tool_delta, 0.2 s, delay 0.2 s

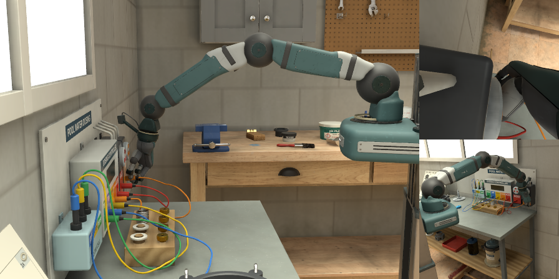R -244 382 1485, -44 74 -50, 27 65 71, 0, tips 13 36 105, 19 58 107, 6 45 63. Base. Camera 463, 0 17 99, 100 0 0

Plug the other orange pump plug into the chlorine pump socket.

R497500498502500491499t509525481i506476482m500500500
